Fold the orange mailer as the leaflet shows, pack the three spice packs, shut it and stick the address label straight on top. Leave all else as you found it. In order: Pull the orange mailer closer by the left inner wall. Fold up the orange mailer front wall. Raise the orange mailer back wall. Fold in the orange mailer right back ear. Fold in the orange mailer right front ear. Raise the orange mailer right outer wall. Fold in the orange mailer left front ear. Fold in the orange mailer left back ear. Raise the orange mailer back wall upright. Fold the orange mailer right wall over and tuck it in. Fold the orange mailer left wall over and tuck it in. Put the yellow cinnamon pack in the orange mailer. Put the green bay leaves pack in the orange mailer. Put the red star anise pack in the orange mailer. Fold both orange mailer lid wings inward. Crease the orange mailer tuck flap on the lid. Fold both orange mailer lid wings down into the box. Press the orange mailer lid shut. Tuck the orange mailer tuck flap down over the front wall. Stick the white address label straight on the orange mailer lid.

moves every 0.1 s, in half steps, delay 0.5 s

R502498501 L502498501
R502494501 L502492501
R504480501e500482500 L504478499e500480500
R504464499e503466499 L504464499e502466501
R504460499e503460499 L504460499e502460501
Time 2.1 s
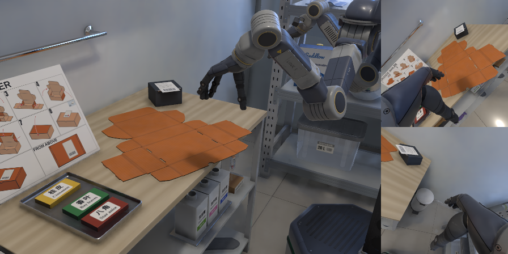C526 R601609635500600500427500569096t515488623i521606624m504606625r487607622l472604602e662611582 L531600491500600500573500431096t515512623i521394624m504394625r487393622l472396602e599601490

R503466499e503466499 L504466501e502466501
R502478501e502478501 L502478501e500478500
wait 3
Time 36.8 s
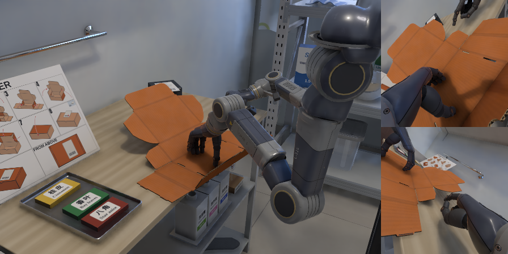C526 R542654585452586486417450476000t533578594i529609621m505540564r490538559l478537555e616632533 L522655509500600499550499413073t515497624i521409625m504409625r488408622l472407608e568633425

R518512491471500479500
R517512489473498480500
R513512486473498480500
R505510480476500483500
R489508471487500489500
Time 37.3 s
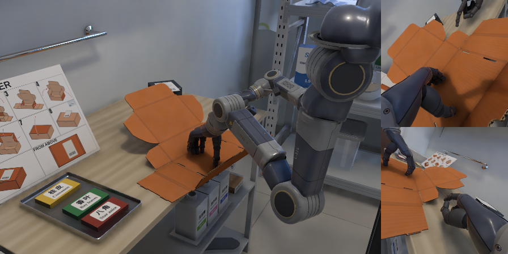C526 R546657582465588467410459485000t533578594i529609621m505540564r490538559l478537555e614631536 L522655509500600499550499413074t515497624i521409625m504408625r488408622l472407608e568633425

R477500462497498497500
R488482462503496503500
R501468466510492508500i500499501
R505466468515486512500
R502472469520482515500i501500500
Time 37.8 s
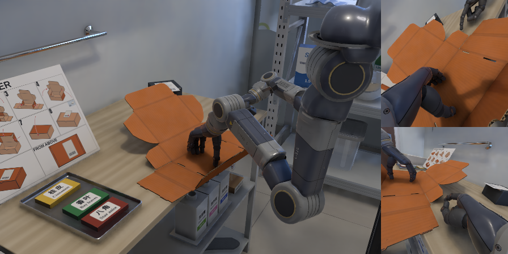C526 R548660577479583448405471492000t533578594i529609621m505540564r490538559l478537555e613630539 L522655509500600499550499413073t515497624i521409625m504409625r488408622l472407608e568633425

R500480470523480519500i502501500
R497486471522482521500i502502500
R493492470522484522500
R486496468521484524500i501501499 Lm499502501
R479500463519486524500i501500499
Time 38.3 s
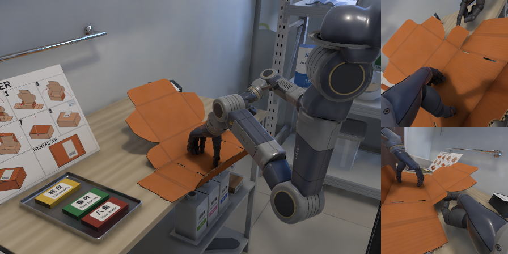C526 R547654568477586455409465479000t533578594i528608622m505540564r490538559l478537555e616632533 L522655509500600499550499413073t515497624i521409625m504409625r488408622l472407608e568633425

R473506461517492523500i501501499
R470512458512504515500
R472516458504514506500i501502499 Lm500502501
R471522462501520503500
R471528469501522503500
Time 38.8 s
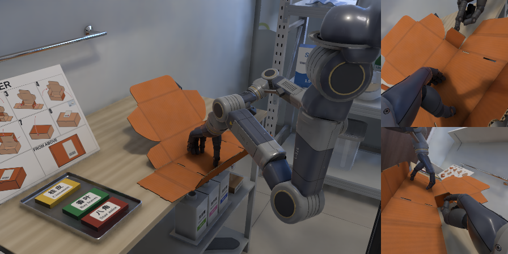C526 R544652561465588468421454459000t533578594i529609622m505540564r490538559l478537555e619633529 L522655509500600499550499413074t515497624i521409625m504408625r488408622l472407608e568633425

R472536477500524500500
R477538486500522500500i500500501
R488522492
R497506497500504500500 Lm500503502
Ri500499500
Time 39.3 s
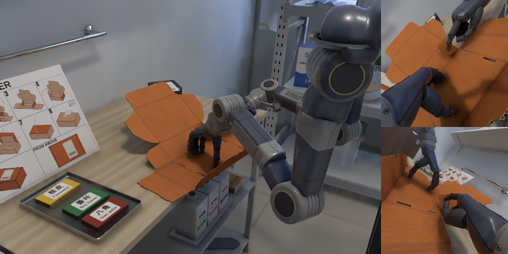C526 R536656551455587479422450463000t533578594i529611621m505540564r490538559l478537555e627634520 L522655509500600499550499413074t515497624i521409625m504408625r488408622l472407608e568633425

Ri499500500
R501494498i499499500
R508462494503494499500i499498501
R514430490503490497500i500498501
R518418490502490494500i500498501
